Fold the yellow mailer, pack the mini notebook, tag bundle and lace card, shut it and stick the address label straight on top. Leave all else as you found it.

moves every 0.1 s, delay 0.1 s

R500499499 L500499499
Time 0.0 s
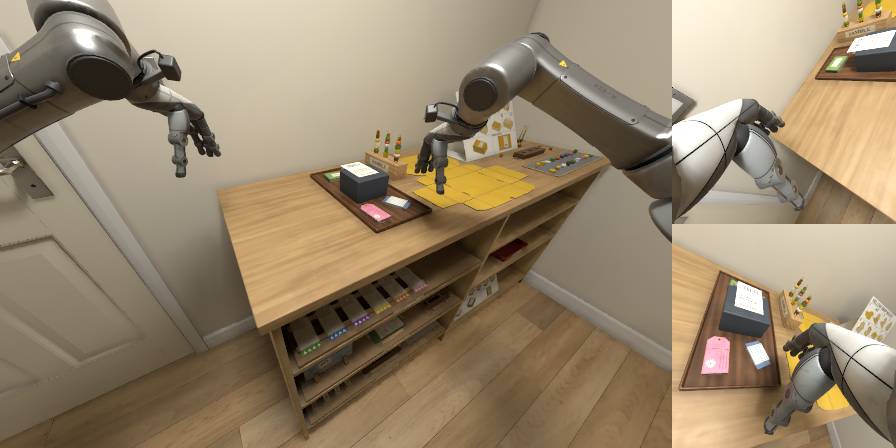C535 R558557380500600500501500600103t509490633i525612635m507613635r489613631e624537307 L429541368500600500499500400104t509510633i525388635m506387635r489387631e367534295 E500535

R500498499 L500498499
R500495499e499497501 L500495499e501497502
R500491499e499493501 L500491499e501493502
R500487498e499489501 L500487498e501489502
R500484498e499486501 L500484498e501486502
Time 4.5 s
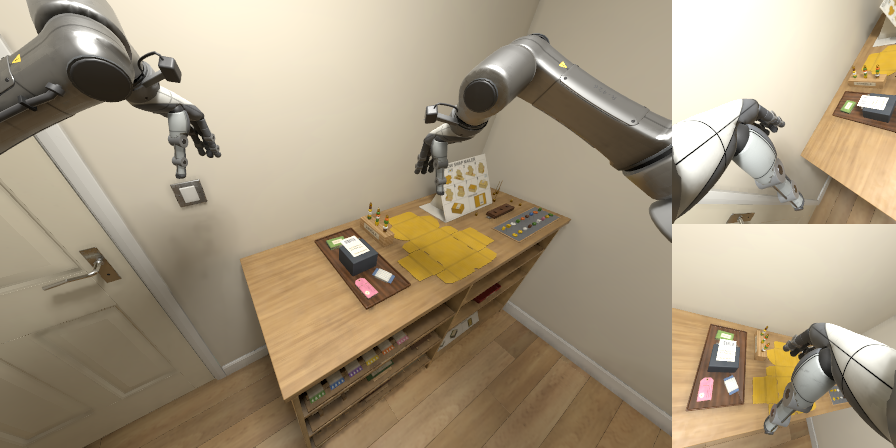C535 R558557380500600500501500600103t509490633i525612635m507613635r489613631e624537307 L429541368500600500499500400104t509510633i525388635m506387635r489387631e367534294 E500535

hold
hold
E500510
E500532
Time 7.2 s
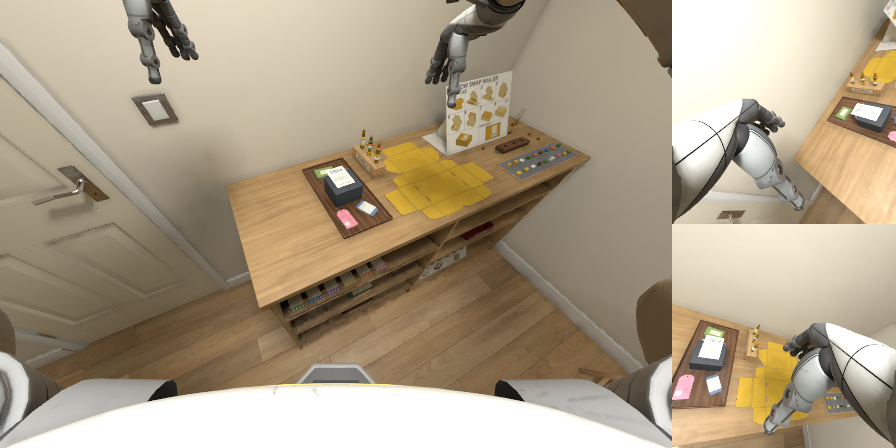C552 R558551383500600500500500600103t509490633i525612635m507613635r489613631e625532310 L429535371500600500500500400104t509510633i525388635m506387635r489387631e367528297 E500552

B512440520
B513437521
B514434523
B515432524
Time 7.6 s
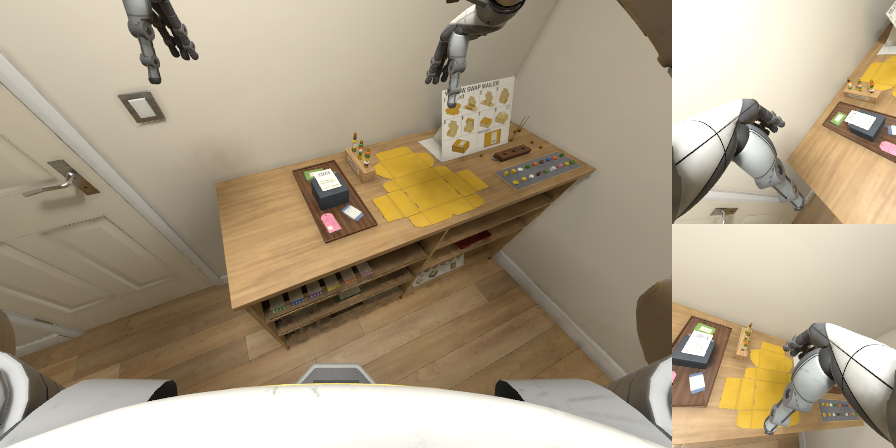C552 R558551383500600500500500600103t509490633i525612635m507613635r489613631e624532310 L429535371500600500500500400104t509510633i525388635m506387635r489387631e367528297 E500552

B515430524
B515429524
B515427524
B515426525
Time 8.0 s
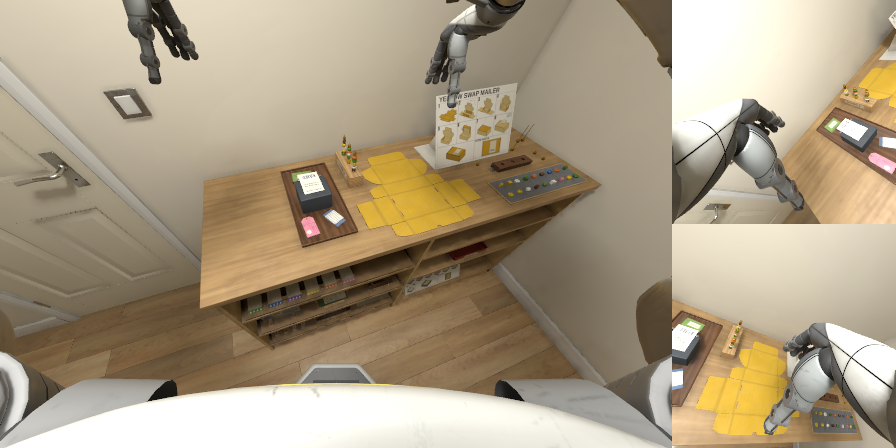C552 R558551383500600500500500600103t509490633i525612635m507613635r489613631e627531312 L429535371500600500500500400104t509510633i525388635m506387635r489387631e370528297 E500552

B516426525
B516425526
B516426525
B516426525
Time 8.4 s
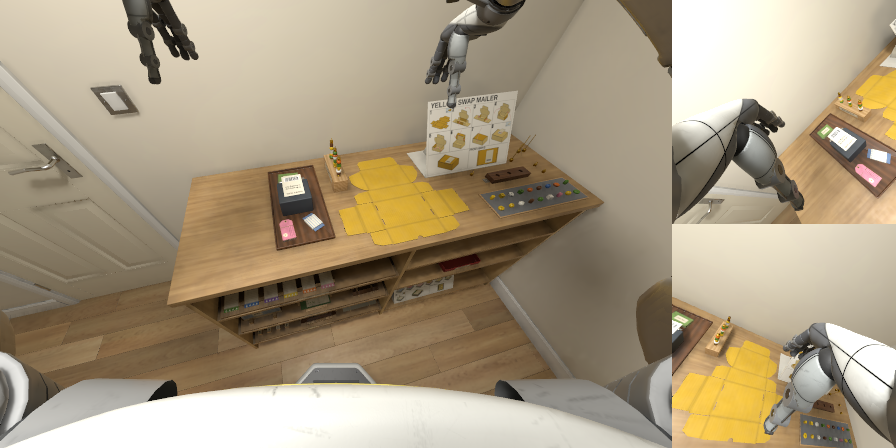C552 R558551383500600500500500600103t509490633i525612635m507613635r489613631e627532312 L429535371500600500500500400104t509510633i525388635m506387635r489387631e370528297 E500552

B516427524
B515428524
B515430524
B514432524
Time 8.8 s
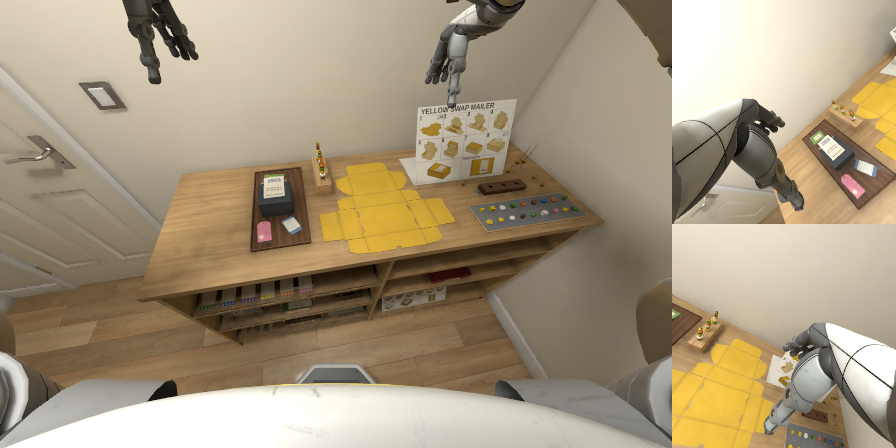C552 R558551383500600500500500600103t509490633i525612635m507613635r489613631e624531310 L428535371500600500500500400104t509510633i525388635m506387635r489387631e366528297 E500552

B514434523
B513437521
B513440520
B512444519
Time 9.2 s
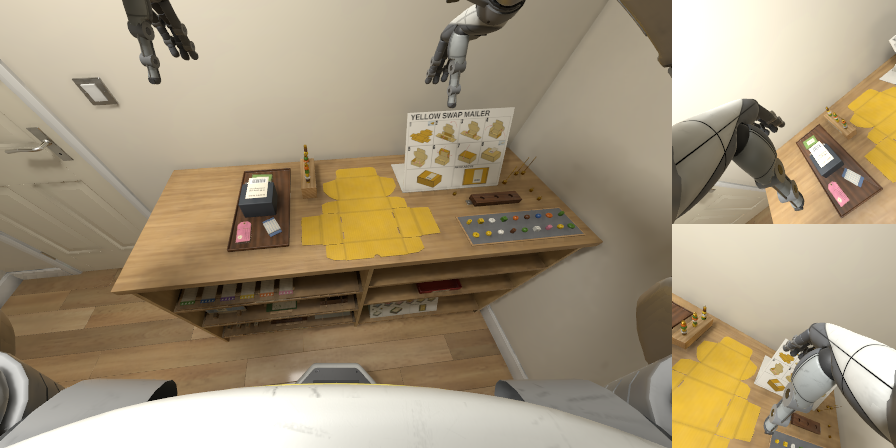C552 R558551383500600500500500600103t509490633i525612635m507613635r489613631e624531310 L428535371500600500500500400104t509510633i525388635m506387635r489387631e366528297 E500552

B511447518
B510451517
B509455515
B508460513
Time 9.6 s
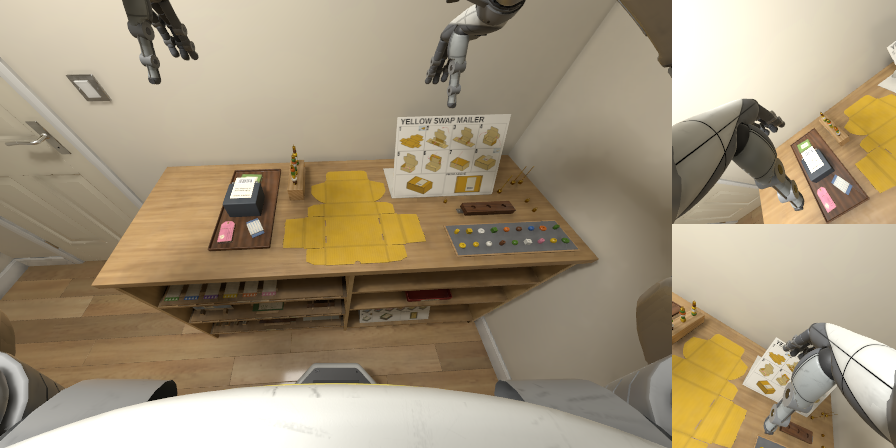C552 R558551383500600500500500600103t509490633i525612635m507613635r489613631e625531311 L428535370500600500500500400104t509510633i525388635m506387635r489387631e368528297 E500552

B507465512
B506469511
B505474509
B504479507
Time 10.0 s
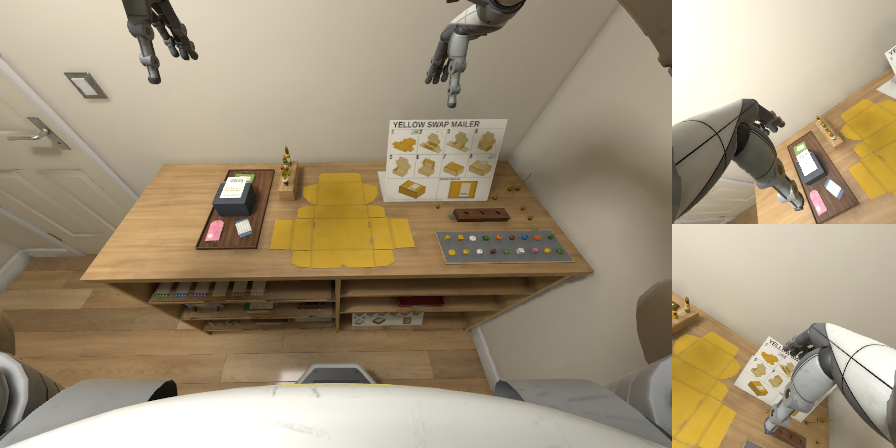C552 R558551383500600500500500600103t509490633i525612635m507613635r489613631e625531311 L428535370500600500500500400104t509510633i525388635m506387635r489387631e367528297 E500552

B503485505
B502490504
B501495502
hold
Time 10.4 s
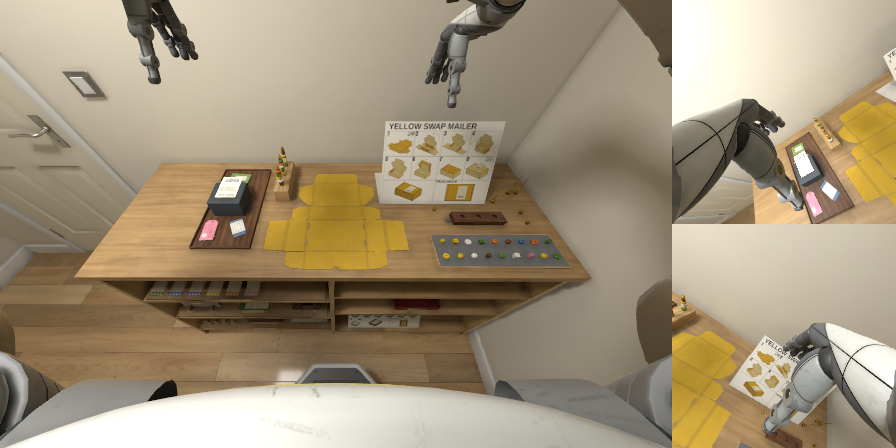C552 R558551383500600500500500600103t509490633i525612635m507613635r489613631e624531310 L428535370500600500500500400104t509510633i525388635m506387635r489387631e366528297 E500552

hold
hold
hold
hold
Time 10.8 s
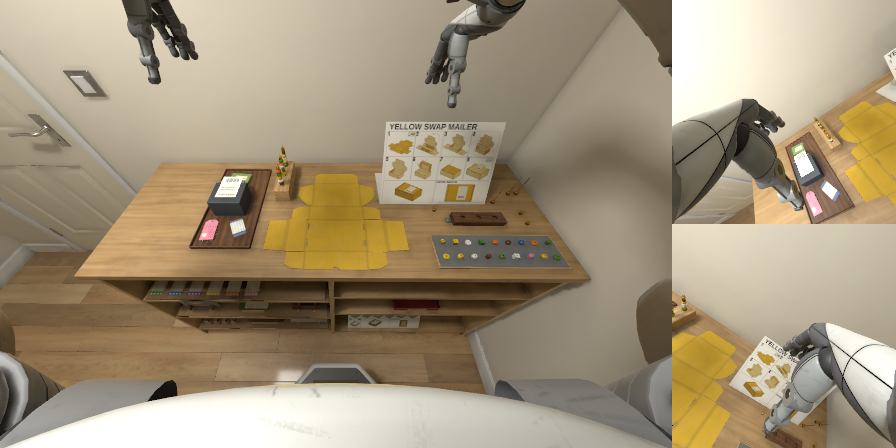C552 R558551383500600500500500600103t509490633i525612635m507613635r489613631e624531310 L429535370500600500500500400104t509510633i525388635m506387635r489387631e367528297 E500552

hold
R500499498500500501500
R497500496500500503500
R492502493499500506500
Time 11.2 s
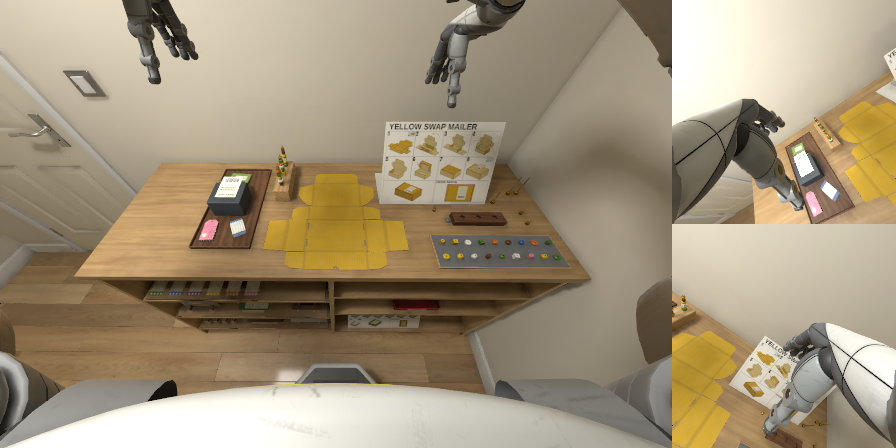C552 R558551383500600500500500600103t509490633i525612635m507613635r489613631e624532310 L429535371500600500500500400104t509510633i525388635m506387635r489387631e366528297 E500552

R488503490498500511500e504505497
R484503487497500516500e507505494
R479502482496501520500e510509492
R475500477494502524500e511511491
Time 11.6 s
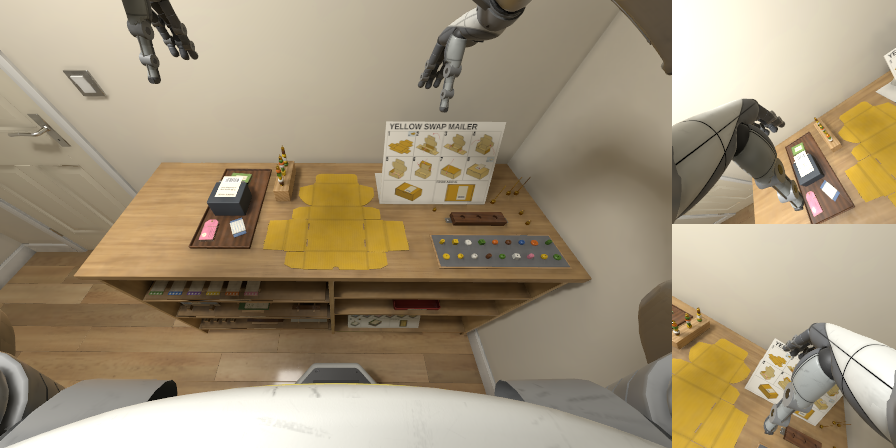C552 R551552379481598497500504600103t509490633i525612635m507613635r489613631e628534307 L429535371500600500500500400104t509510633i525388635m506387635r489387631e366528297 E500552

R473496473492503529500e513511488
R471491469488504534500e514513486
R471485465484506537500e516516484
R473477462480508540500e516515482
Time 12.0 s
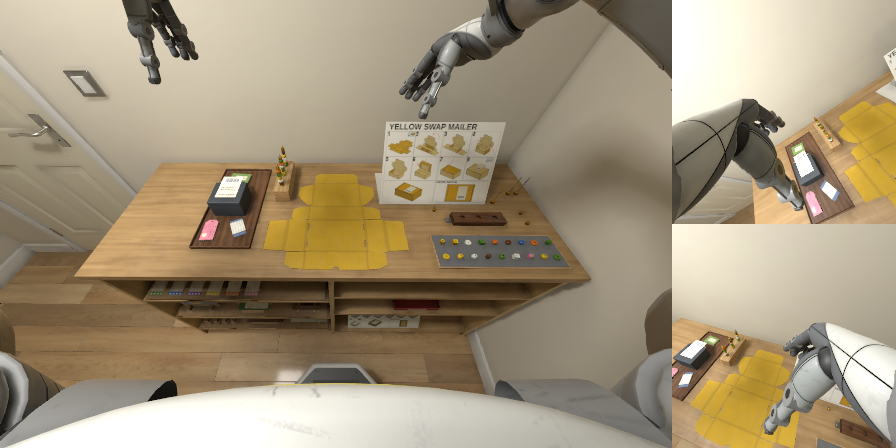C552 R539550369447584488501515599103t509490633i525612635m507613635r489613631e632537303 L428535371500600500500500400104t509510633i525388635m506387635r489387631e366528297 E500552

R477469462475510543500e517514479
R483461465469512546500e518513476
R492455470464514548500e518512473
R502452478458515549500e517512472
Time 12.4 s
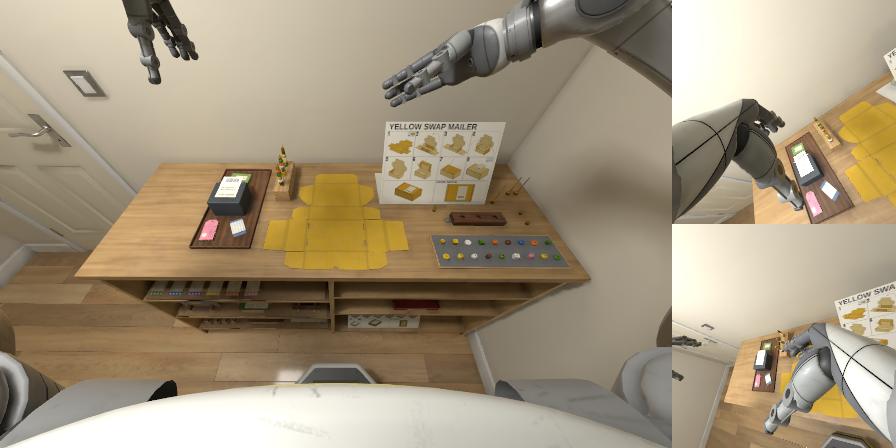C552 R527536354408532479496547588103t509490633i525612635m507613635r489613631e640542293 L428535371500600500500500400104t509510633i525388635m506387635r489387631e366528297 E500552

R512453488453516550500e517510470
R522459500448517549500e516508470
R531468512444518549500e513508472
R536477522444518548500e509505477
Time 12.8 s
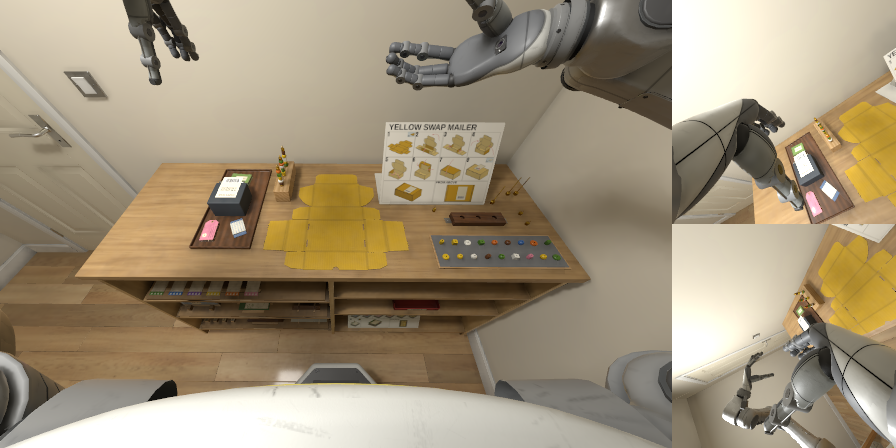C552 R531514350410458508466581547103t509490633i525612635m507613635r489613631e647544280 L428535371500600500500500400104t509510633i525388635m506387635r489387631e366529297 E500552

R536484530446516547500e507503485
R533487534450514545500
R528492536454512542500
R522499535456510539500
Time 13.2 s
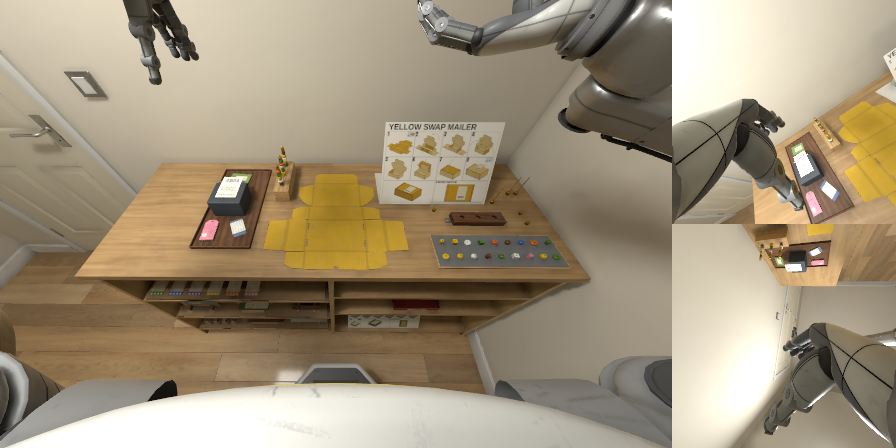C552 R548506365457441568420560500103t509490633i525612635m507613635r489613631e650544273 L429535371500600500500500400104t509510633i525388635m506387635r489387631e366529298 E500552

R516509532456508536500e494505516
R510521525455507533500e492507517
R502532517454506529500e493506517
R495538509455506525500e493503517
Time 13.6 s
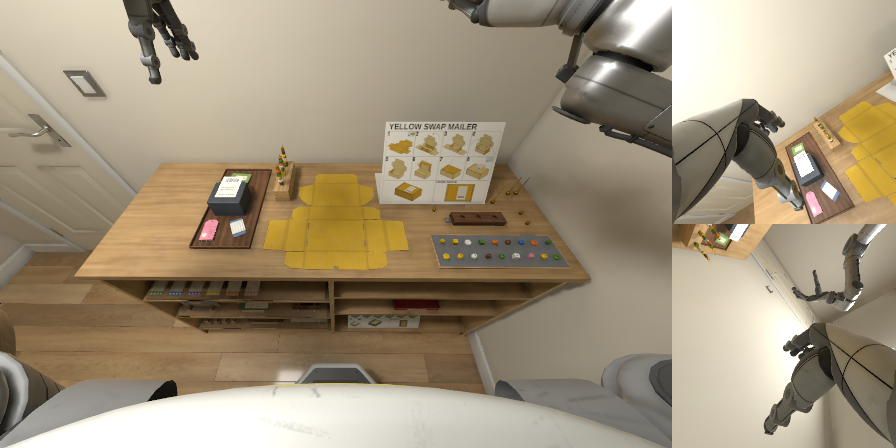C552 R557513381491491599400499491103t509490633i525612635m507613635r489613631e647546279 L429535371500600500500500400104t509510633i525388635m506387635r489387631e366528297 E500552

R490542500455505521500e493501516
R485544491456503518500e493499514
R481544483458502514500e493499514
R480541476460501511500e493499513
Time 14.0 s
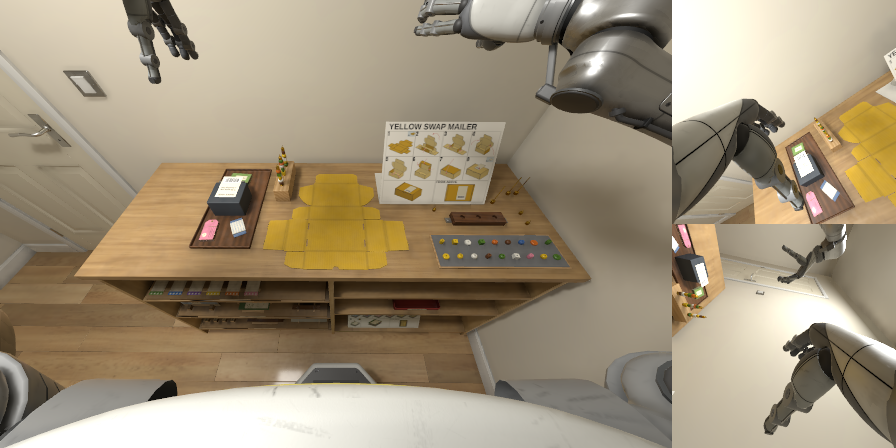C552 R554532381491544589405470505103t509490633i525612635m507613635r489613631e645547284 L429536371500600500500500400104t509510633i525388635m506387635r489387631e366529297 E500552

R480536470463500508500e492499513
R481532467466500505500e493499512
R483527465469499503500e493499512 Le502501503
R486522465472498501500e493499511
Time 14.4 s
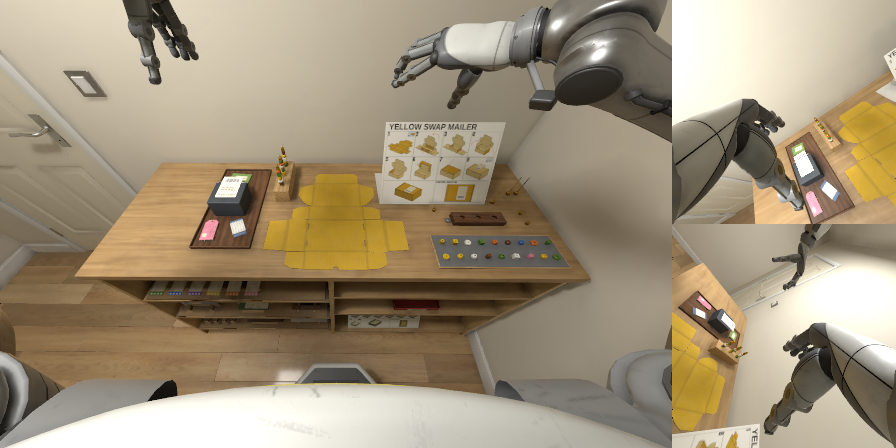C552 R544551366484586549409468526103t509490633i525612635m507613635r489613631e643546289 L429535371500600500500500400104t509510633i525388635m506387635r489387631e366528297 E500552

R488517467476498500500e494500510
R490514470480498499500
R493510474483499499500
R495507479487499499500
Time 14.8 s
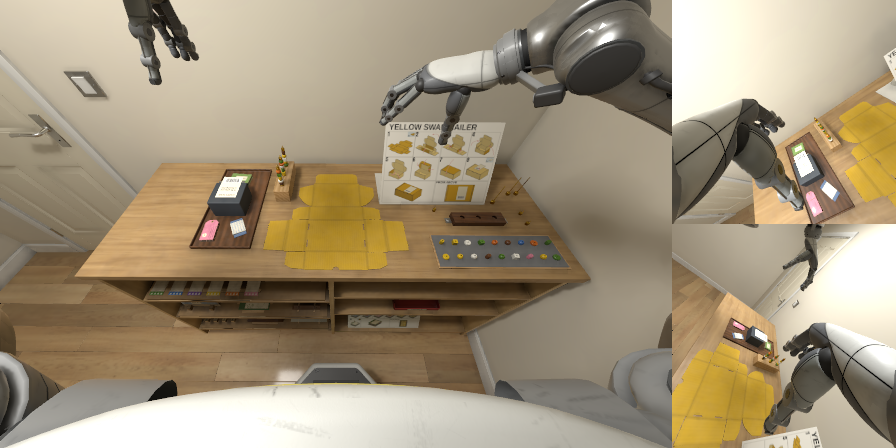C552 R539559353483596521408476533103t509490633i525612635m507613635r489613631e641546291 L429536371500600500500500400104t509510633i525388635m506387635r489387631e366529297 E500552

R497504485491499499500
R498502491494499500500
hold
R500499498
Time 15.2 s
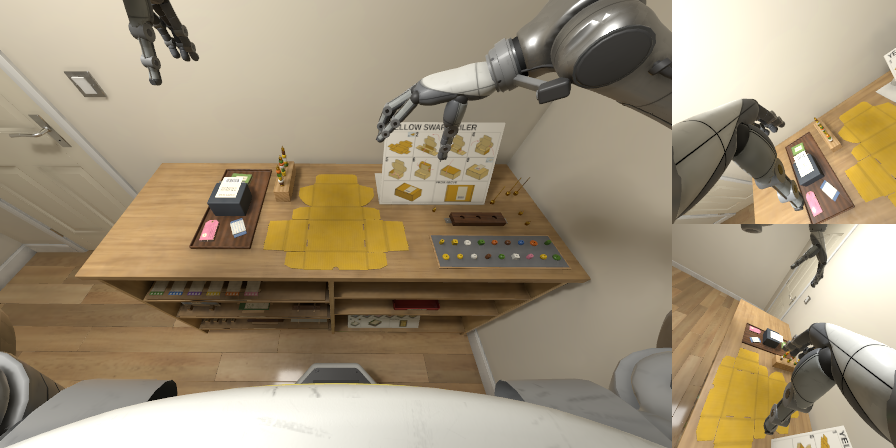C552 R538562346484598506408482535103t509490633i525612635m507613635r489613631e641545292 L429536371500600500500500400104t509510633i525388635m506387635r489387631e366529297 E500552

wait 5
R500499498
hold
hold
hold
Rm500499500
Ri498500500m499487501r500493501
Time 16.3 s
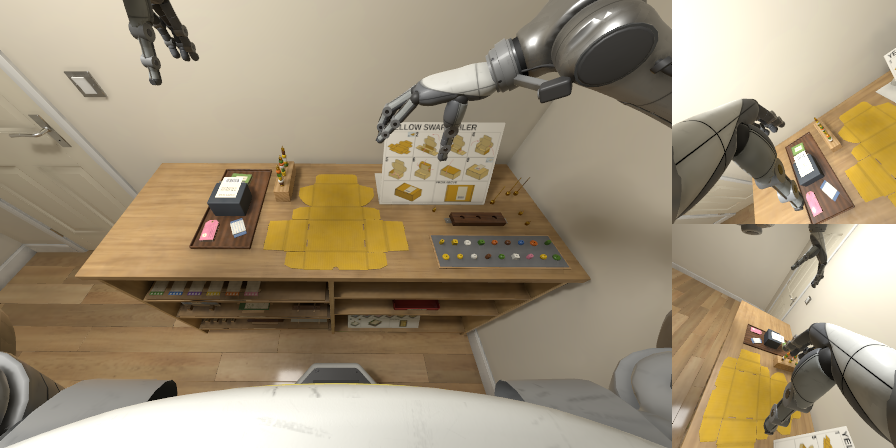C552 R538562346483598506408482535103t509490633i525612635m506613635r489613631e641545292 L429536371500600500500500400104t509510633i525388635m506387635r489387631e366529297 E500552

Ri495500500m498454486r499465497
Ri493500500m499443464r499436471
Ri494500499m501455452r500444448
Rm501480465r500471447
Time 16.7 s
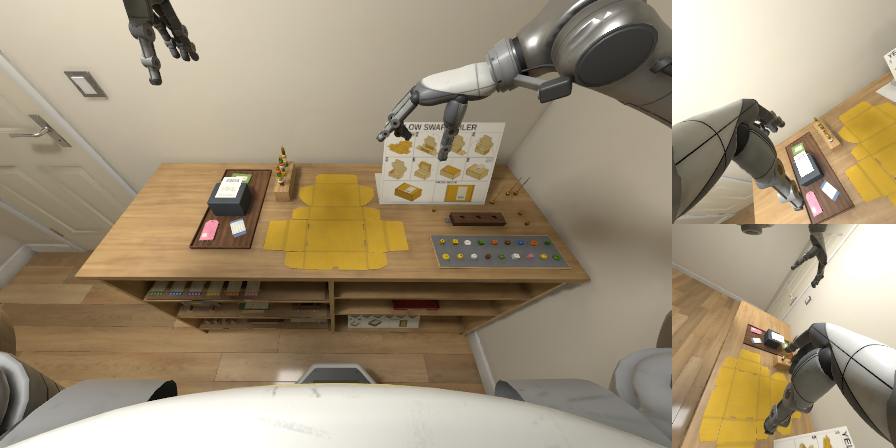C552 R538562346483598506408482535075t509490633i518611635m505553601r488549602e641545292 L429536371500600500500500400104t509510633i525388635m506387635r489387631e366529297 E500552

Rm501495484r500494470
Rm501499496r501499490
Rm501500495r501500497
R500508503t501505501i499500500 L504509500501503500500
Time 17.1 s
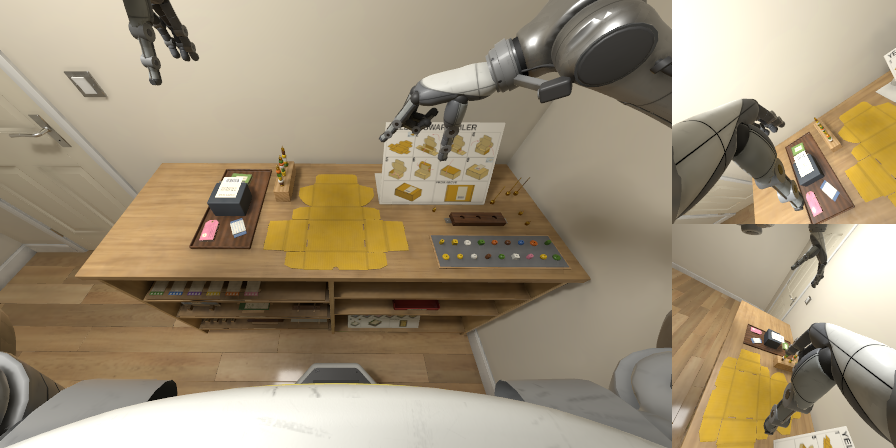C552 R538562346483598506408482535071t509490633i517608636m507547584r489543572e641545292 L429536371500600500500500400104t509510633i525388635m506387635r489387631e366529297 E500552

R499527513t501507501i500498500 L512529503501510499500
R498543522 L518545506502516499500
R498550526t501504500i500498500 L520552508502518498500
R498550526t501503500i500497500 L521552508502518498500
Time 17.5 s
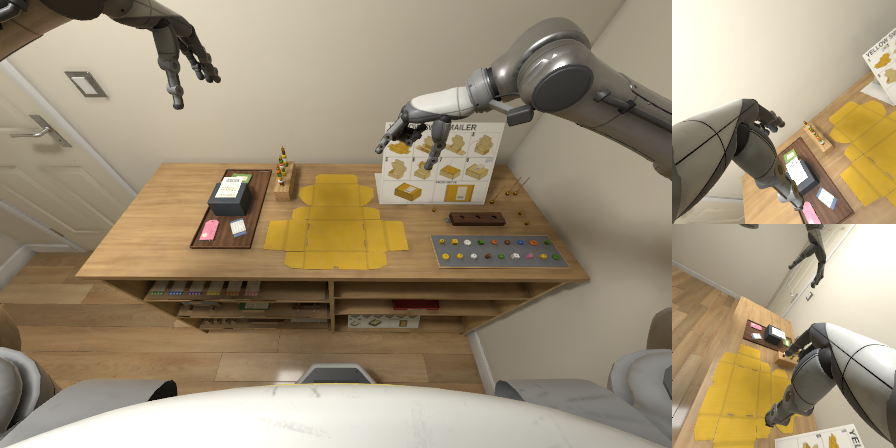C552 R537577354483598505408482534063t510497634i516605636m507547581r489543571e638555295 L435552373501600502480502402104t509510633i525388635m507387635r489387631e365539297 E500552

R498550524t500502500 L521551506503518498500
R498548524t500515501i500484501m500500497r500500498 L521550505503518498500
R498548524t500501500i500500499m500500499r499500500 L521550506502518498500
R497549525t500505500i500496500r500500499 L520551507502518498500
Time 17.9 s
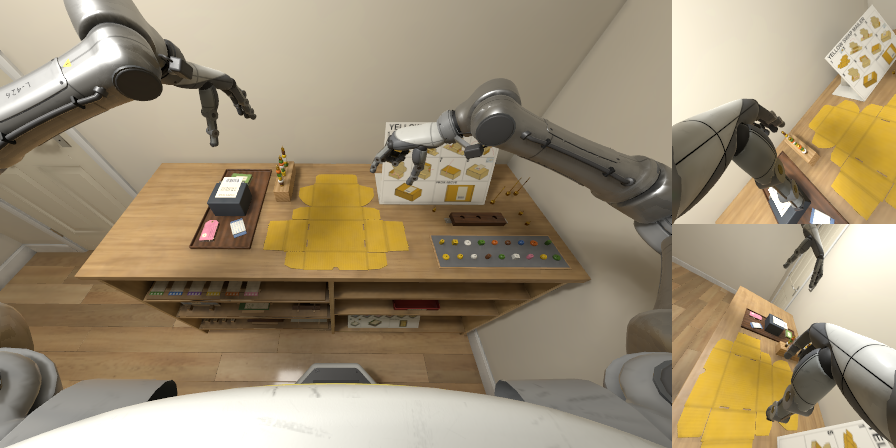C552 R536595364483598505408482534049t511506635i516595637m507547579r489544570e635564298 L443571376504600504458505409104t509510633i525388635m506387635r489387631e364549297 E500552

R497550525t499494499i500507499r500500501 L520552507503518498500
R498549525 L521551507503518497500
R498548525 L521551507503518497500
R498548524 L520550507503517498500
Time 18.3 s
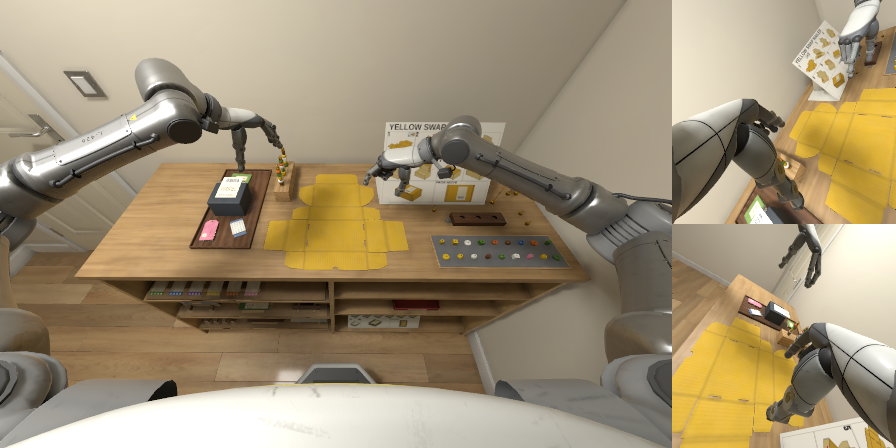C552 R535617375483598505408483534056t511501634i516601636m507547580r489543571e629576301 L452593380508599505436510424104t509510633i525388635m506387635r489387631e367563299 E500552

R498550524 L520551507502517498500
R499550523 L521551507502518498500
R499551520 L521550507503518498500e519522512
R500552516 L520550507503518499500
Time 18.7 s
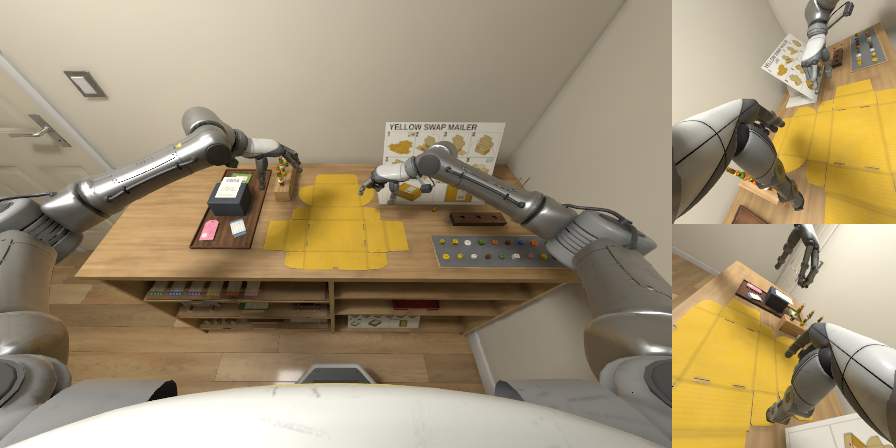C552 R535638385483598505408482534057t510501634i516601636m507547580r489543571e620587305 L461615383513599506419514444104t509510633i525388635m506387635r489387631e373576302 E500552

R500550513e478520506 L519550508503517499500
R500544509 L517551508503515498500
R501533505 L512552509502510499500
R500521501501500499500 L507551510501505500500
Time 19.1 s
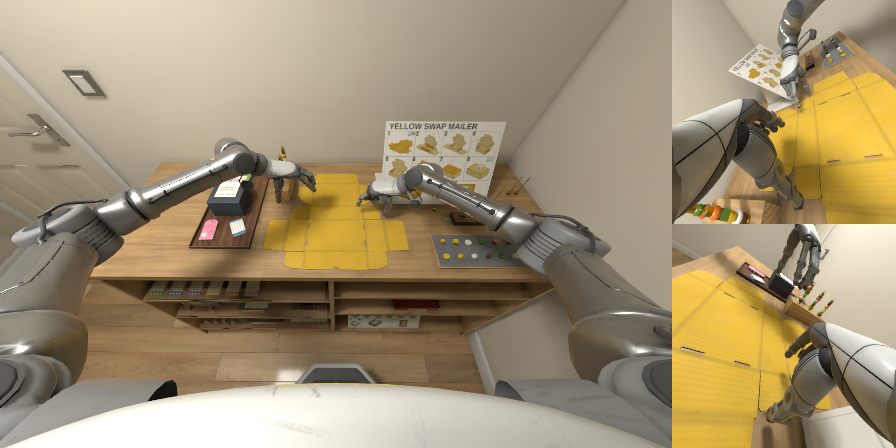C552 R535659390483598505408482534057t510501634i516601636m507547580r489543571e610596306 L469640388516599505408517466104t509510633i525388635m506387635r489387631e385587307 E500552

R500509499 L503549510
L500544508
L500535505
L500522502
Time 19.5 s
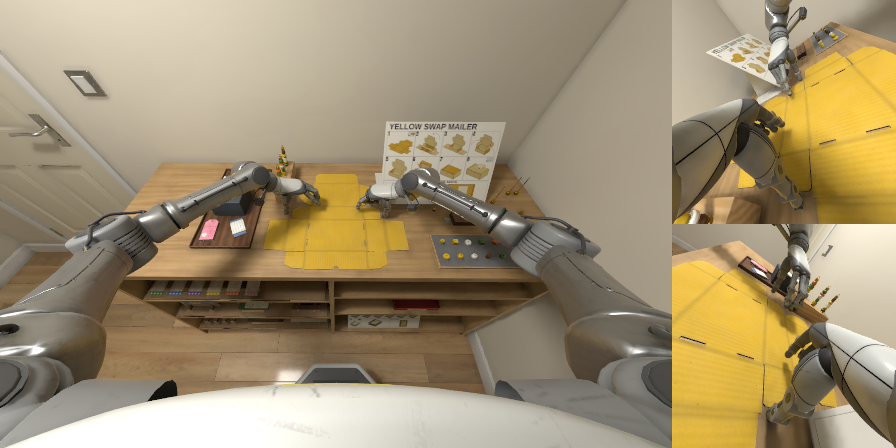C552 R535661391485599506407484534058t510500634i516601636m507547580r489543571e609597307 L470659392516598505407517467104t509510633i525388635m506387635r489387631e394596309 E500552

L500509500
hold
L500500499
Rt500499500
R501503498 L502500498
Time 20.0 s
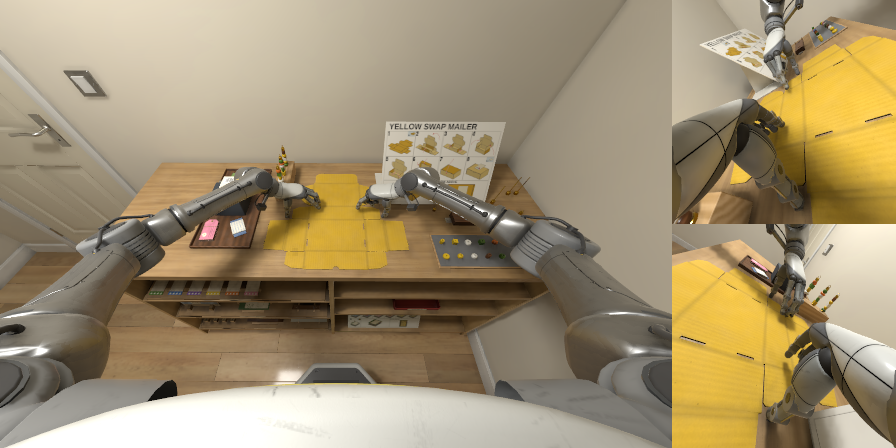C552 R535661391485599506407484534057t510501634i516601636m507547580r489543571e609597308 L470661392516599506407517467104t509510633i525388635m506387635r489387631e395597309 E500552

R501502496 L506500496
R501502491 L508500491
R500502482 L506500484
R500502475 L503500476t500498501
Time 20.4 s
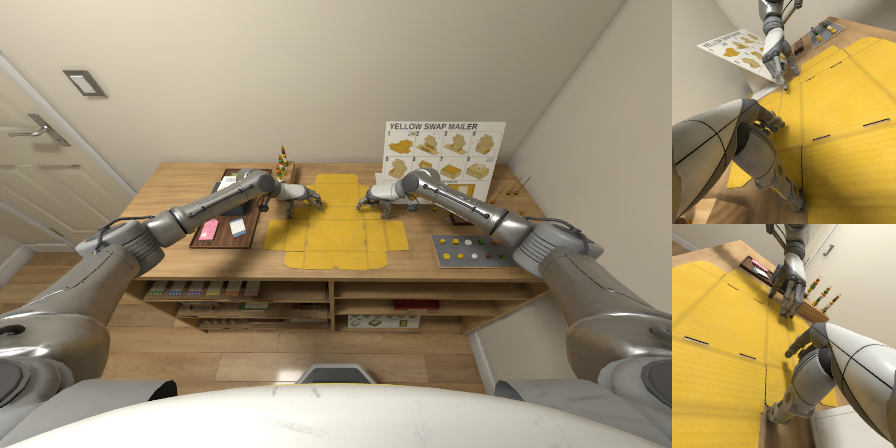C552 R535661389485599506407484534057t510501634i516601636m507547580r489543571e610597306 L472661390515599506407516467104t509512632i525388635m506387635r489387631e395597308 E500552

R500502470 L501500471e485502486
R500502469t500499500 L500500470t500498501
R500502472 L500500473t500498501
R500502480 L500499481
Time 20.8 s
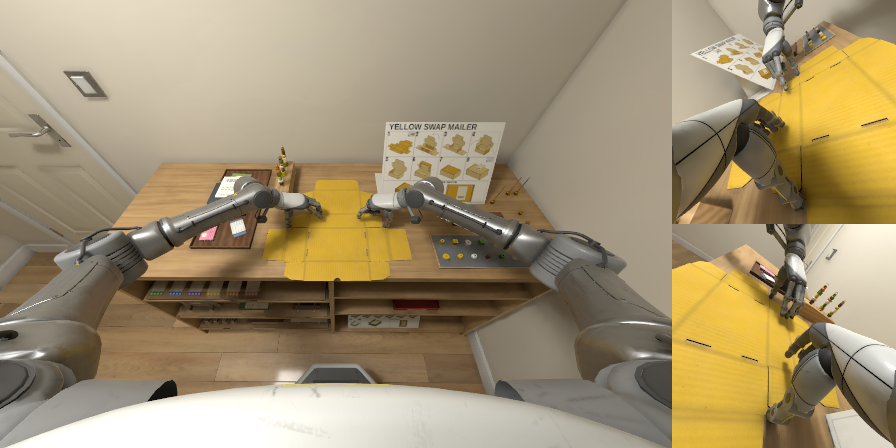C552 R535661377485599507407484534058t510500634i516601636m507547580r489543571e618599299 L472662378515599506407517467104t509510633i525388635m506387635r489387631e387599301 E500552

R501501493 L499498494
R502492499500501501500t501503500i500497500 L500490500500501499500
R502474498500502501500t501506500i500494500 L504477498502503501500
R502466488502506502500t502509498i500491497 L511475489504506503500t500501500
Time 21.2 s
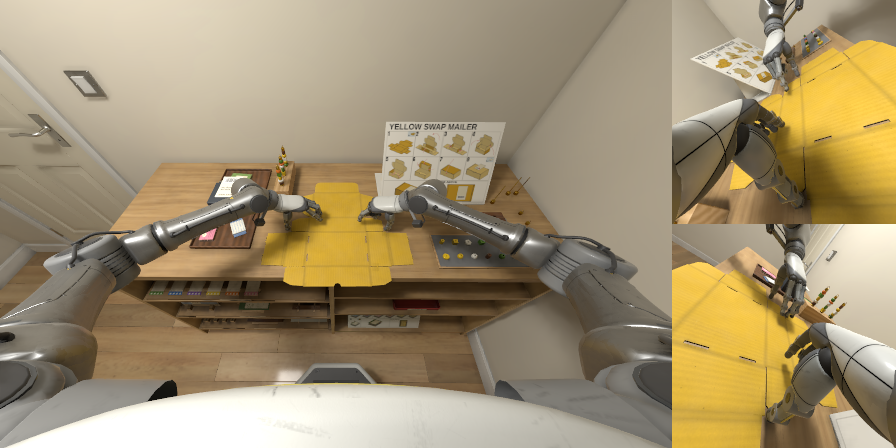C552 R535659375485599506408484535056t511501634i516600636m507547580r489543571e619599297 L472659376516599506407517468104t509509633i525388635m506387635r489387631e385599300 E500552

R501476474504511504500t502510494i500490493 L519487477506511505500
R499489463505515505500t502508494i500495495 L525500470507514506500
R497494460505517505500t501505495i500496495 L527505469508515507500
R497496460505517505500t500504499i500497500 L525509472508514507500
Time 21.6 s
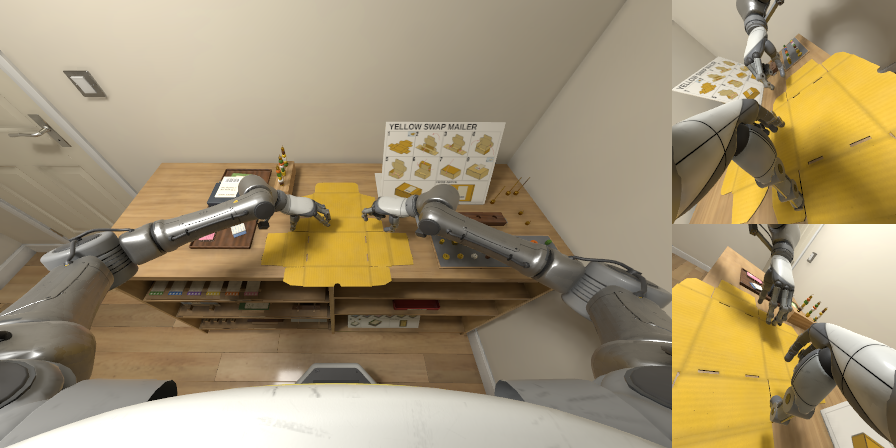C552 R535650363482597516418476551038t513514628i516588629m507547580r489543571e627605281 L481655366509599515401510488104t509510633i525388635m506387635r489387631e386598302 E500552

R496497460505517505500t501510499i501489498m500500498r500500498 L522514476507512506500
R496497460506517505500t501501498i500499498m500500501r501500500 L516519482504509504500
R497497460506517505500t500504500i500496499m499500500r500500499 L507521490
R495499460505517504500t499495500i499505499m500500501r500500501 L501518496
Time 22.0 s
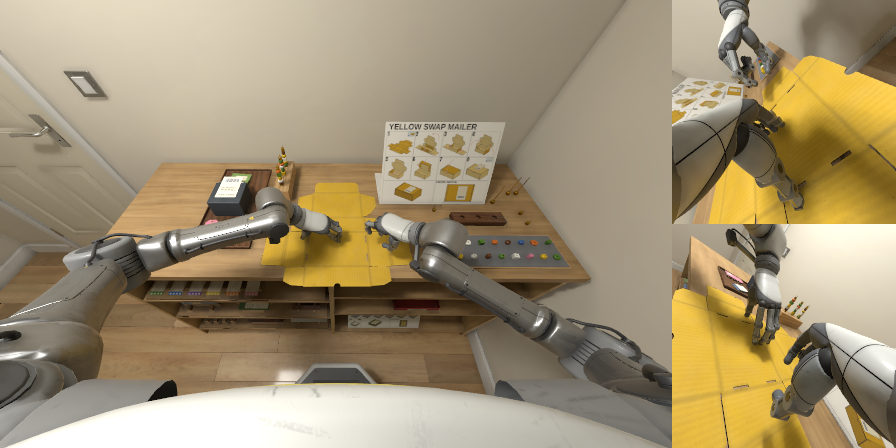C552 R534649349480594527432467565030t514519626i517582627m507547579r490543571e623619262 L488662359505598520400504502104t509510633i525388635m506387635r489387631e389601302 E500552

R491501461505517504500t500499501i500500499 L499509499
R486504463506518504500t500506499i501493498m500500498r500500498 L498506499500500500500
R481508466506518504500t500499498i500502500m500500501r500500501
R477510467505518504500r500500501
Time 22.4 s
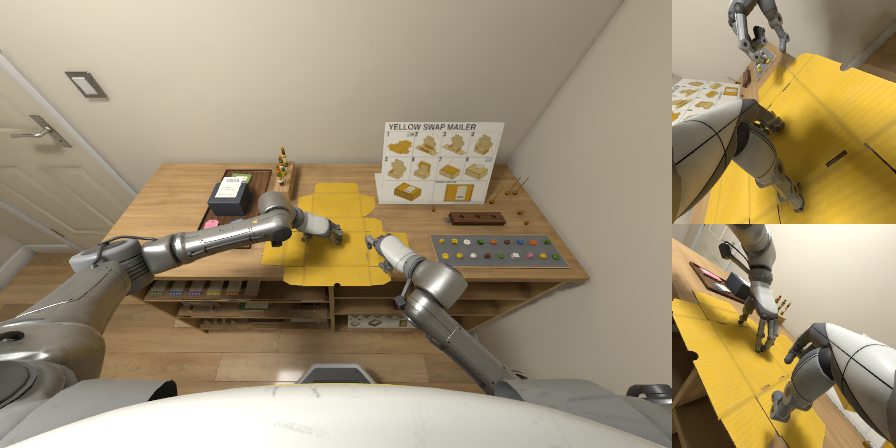C552 R529650333482590540455456578027t514520626i517580626m507547579r489543570e598639226 L488664360504598521400504502104t509511633i524387635m506387635r489387631e390603303 E500552

R475511467505518504500
R476513469505517504500e426499433 Lt500498501i501500500
R479518473505515503500e441490445
R483525481504511503500e458489461
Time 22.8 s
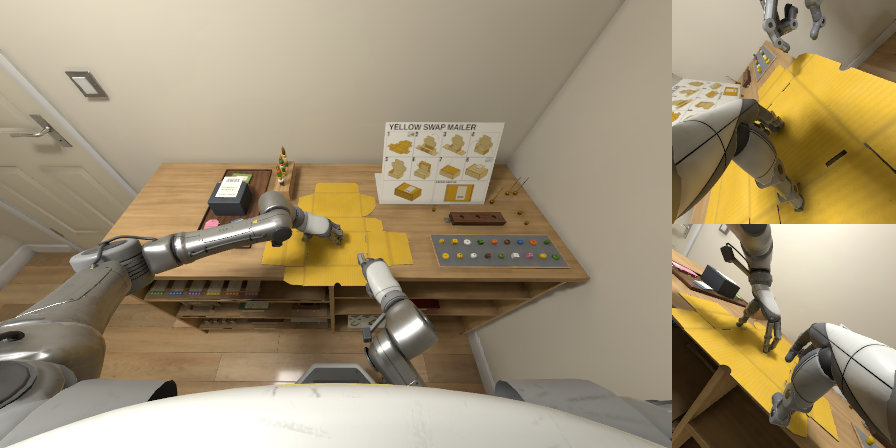C552 R520655321489586550478449583035t514515625i516586627m507547581r489543571e569639199 L488664360504598521400503502104t509511633i524387635m506387635r489387631e391603303 E500552

R490533492e483494484
R496531499e501500500 Lt500497501
R500517501e505501503 Li501501501
R501505500e503501502
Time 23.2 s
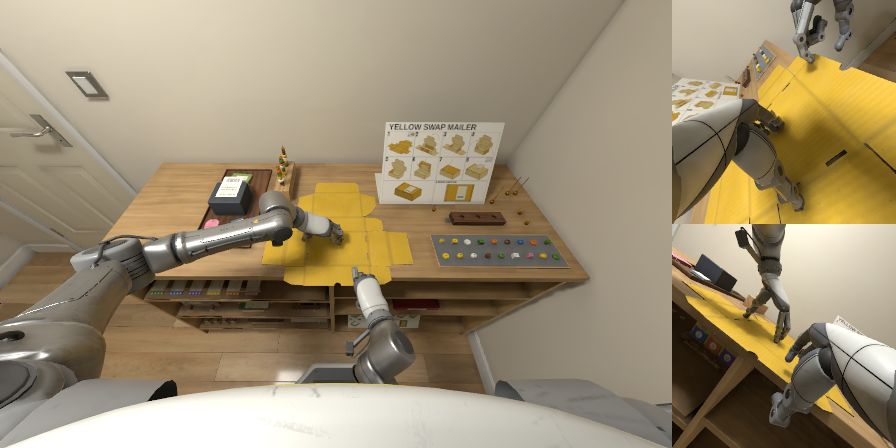C552 R517666319490585552483447583035t514515625i516586627m507547581r489543571e564638195 L488663360504598521400503502104t509511633i525387635m506387635r489387631e391603303 E500552

Re502500501 Li501502501
hold
R501500505e505503508 L499507500
R503502516e516509523 L499508500t500496501
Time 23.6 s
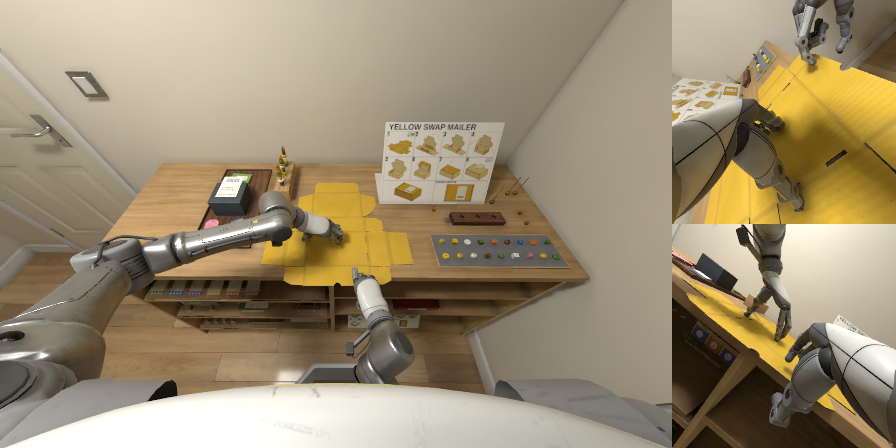C552 R517666320489585552483447583035t514515625i516586627m507547581r489543571e565638196 L488664360504598521400504502104t509511633i525387635m507387635r489387631e391603303 E500552

R504503524e524512535
R503501525e525510537
R501495520e520507531
R500488509 Lt501495502
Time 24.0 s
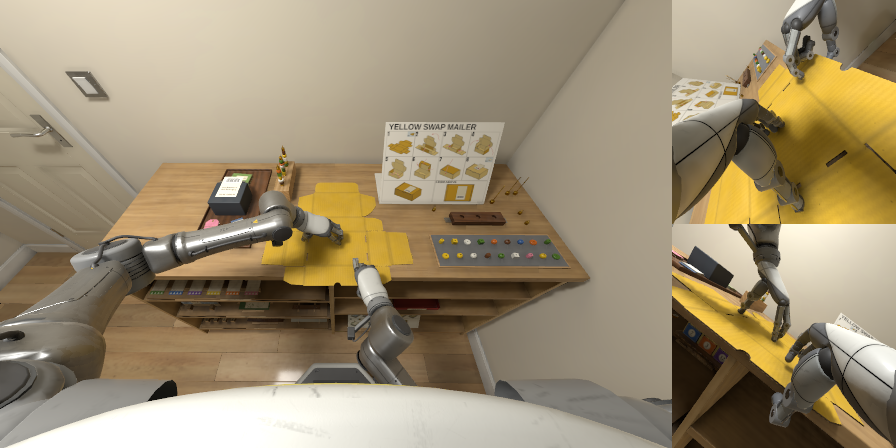C552 R518667329489585552483447583035t514515625i516586627m507547581r489543571e573642207 L488664360504598521400504502104t509512632i525387635m507387635r489387631e391603303 E500552

R500482503 Lm500500501
R500477504 Lt501494502
R500474510496500499500t500501500
R500474519489500498500t501503500
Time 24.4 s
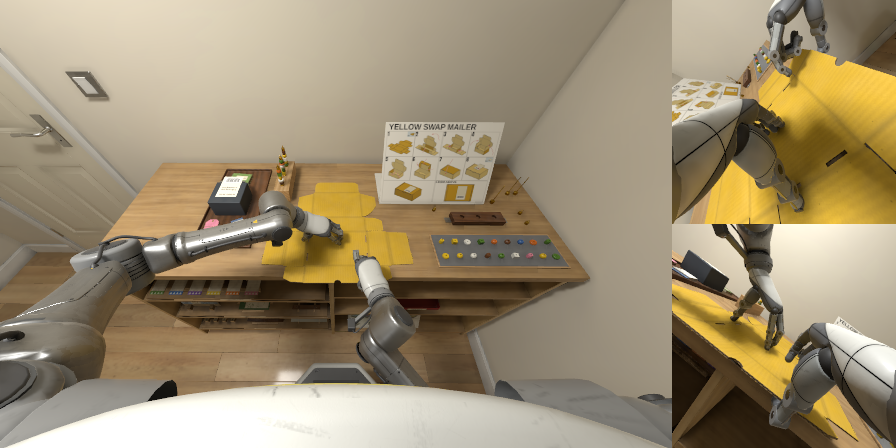C552 R518658332490586551483448584039t513511625i516586627m507547581r489543571e578644217 L489663361504598522400504502104t509511633i524387635m506387636r489387631e391603303 E500552

R499478527484500497500t501506500 Lt501494502i502502501
R498483534482500496500t502509500 L498510499
R497490537481500495500t502510499e491500577
R497500537480499495500t502511499
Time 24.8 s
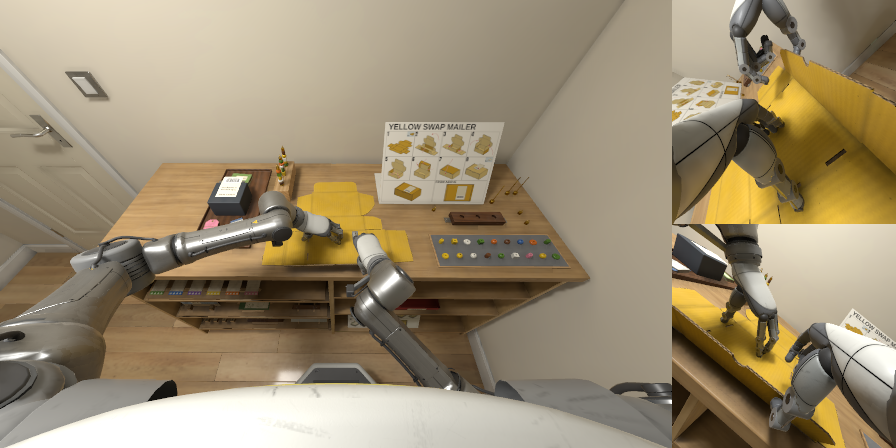C552 R518652342493595532481468593039t513511626i516586627m507547581r489543571e578646237 L488663361504597522400504501104t509511633i524388635m505387636r489387631e391603303 E500552

R498507534484499496500t502510499 Lt501494502m502501500
R499510527491500498500t502510499
R500508518
R501505509 Lm502501500
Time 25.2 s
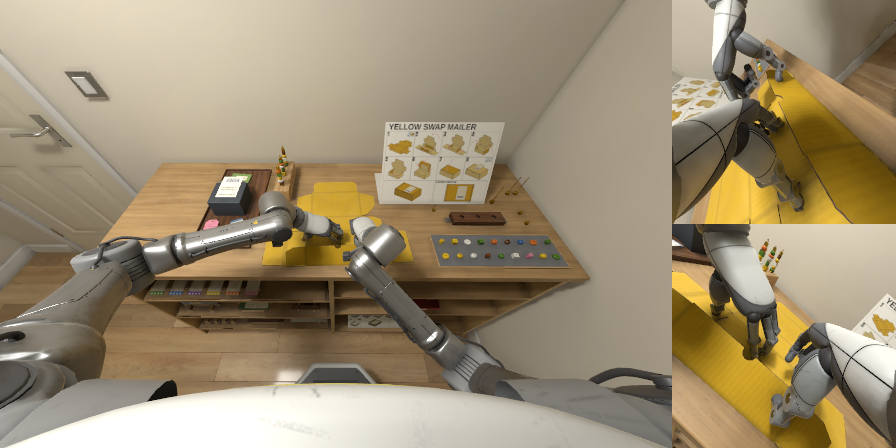C552 R518656354497599513479487597034t514516625i516586627m507547581r489543571e574643260 L488664360504597522400504501104t509511633i524387635m506387635r489387631e391603302 E500552

R501497502501497500500t501508499 Lt501494502
R504486499501489500500 Li503502501
R507478498500483500500
R510476496500481500500t501503500 Lt501494502m502502500
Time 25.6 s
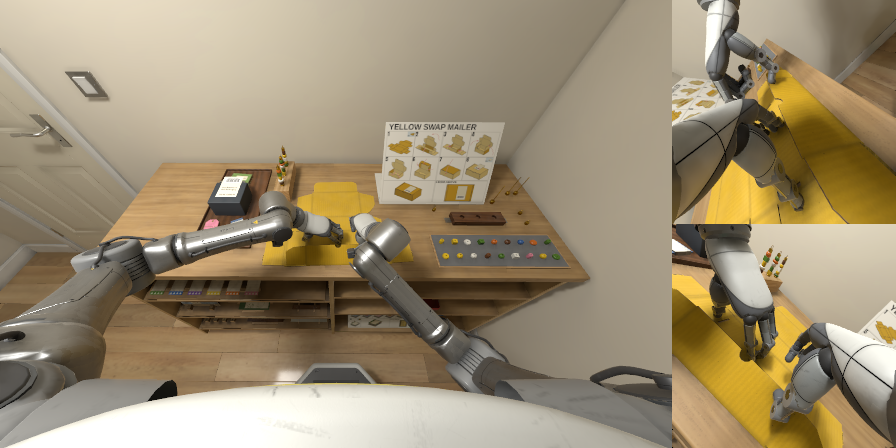C552 R519652354496599513470486594029t515521624i516586627m507547581r489543571e577643262 L489664360504597522400504501104t509510633i525387635m507387635r489387631e391603303 E500552

R514480496500481501500t500501500
R517486497500481501500t499495501
R520491498500481500500t499494501 Li502503501m501502501
R522494499500481500500t499494501
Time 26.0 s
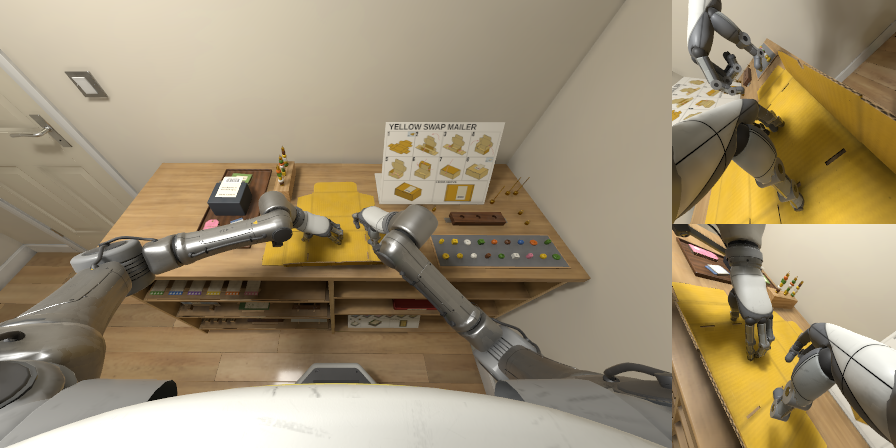C552 R524645353493599512445486582030t514520625i516586627m507547581r489543571e592637267 L488664360504598522400503501104t509510633i525387635m507387635r489387631e391603302 E500552

R524496499499481501500 Li502504501m500502501
R524497499499481501500
R524497500499481501500
R524499500500481500500 Lt501493502
